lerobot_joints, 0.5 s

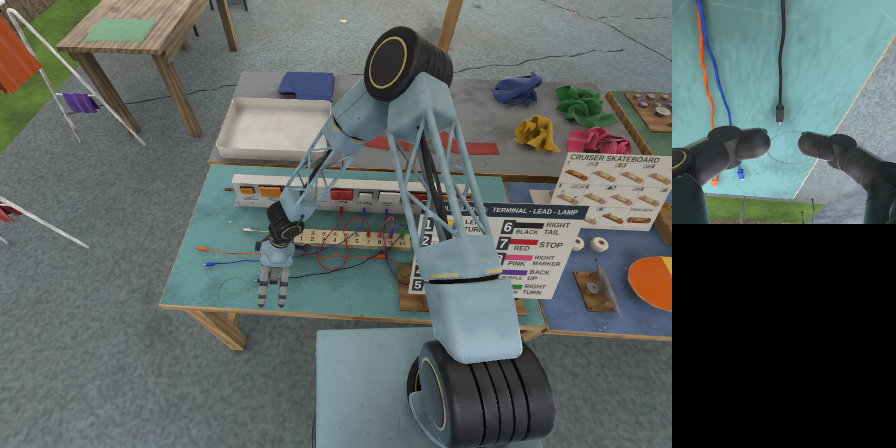R joints -5 64 37 118 86 -17 111, 474 401 948, -5 29 -96, -100 -7 3, 23, tips 0 -24 158, 30 124 157, 0 23 160, -30 125 157. Torso joints 771. Base. Head -2 57. Camera 12 200 1910, 55 -1 -84, -3 -100 0
{"j1.pos": -4.7, "j2.pos": 64.4, "j3.pos": 37.4, "j4.pos": 118.0, "j5.pos": 85.9, "j6.pos": -16.6, "j7.pos": 111.3, "grip.pos": 15, "thumb_x.pos": 0.0, "thumb_y.pos": -24.2, "thumb_z.pos": 157.9, "index_x.pos": 30.3, "index_y.pos": 124.4, "index_z.pos": 157.2, "middle_x.pos": 0.0, "middle_y.pos": 22.5, "middle_z.pos": 160.0, "ring_x.pos": -30.3, "ring_y.pos": 124.6, "ring_z.pos": 157.1, "t1.pos": 770.9, "forward.pos": 0.0, "left.pos": 0.0, "turn_left.pos": 0.0, "pan.pos": -1.6, "tilt.pos": 56.6}

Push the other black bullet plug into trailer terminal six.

{"j1.pos": -4.7, "j2.pos": 67.5, "j3.pos": 37.2, "j4.pos": 115.7, "j5.pos": 85.8, "j6.pos": -13.8, "j7.pos": 108.8, "grip.pos": 16, "thumb_x.pos": 0.0, "thumb_y.pos": -24.6, "thumb_z.pos": 157.5, "index_x.pos": 30.3, "index_y.pos": 125.0, "index_z.pos": 157.2, "middle_x.pos": 0.0, "middle_y.pos": 22.5, "middle_z.pos": 159.9, "ring_x.pos": -30.3, "ring_y.pos": 124.2, "ring_z.pos": 157.9, "t1.pos": 770.6, "forward.pos": 0.0, "left.pos": 0.0, "turn_left.pos": 0.0, "pan.pos": -1.7, "tilt.pos": 56.6}
